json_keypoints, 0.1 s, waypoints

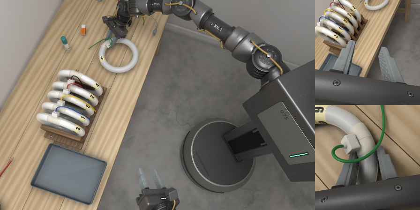R 478 -794 19, 55 12 -83, 20 -98 -1, 32. L 621 -105 363, -10 -85 -52, -78 39 -49, 42. Camera 671 -91 1141, -22 -24 -95, -89 46 9
{"right": {"points": [412.6, -808.5, 118.1, 473.2, -768.6, 19.1, 483.5, -819.5, 18.5]}, "left": {"points": [632.2, -2.8, 425.3, 596.7, -93.1, 348.1, 644.6, -116.9, 378.5]}}

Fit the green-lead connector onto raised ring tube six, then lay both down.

{"right": {"points": [411.8, -809.4, 118.6, 471.5, -764.3, 19.7, 483.7, -825.0, 18.9]}, "left": {"points": [631.6, -2.9, 425.4, 596.6, -93.0, 347.9, 644.4, -116.8, 378.4]}}
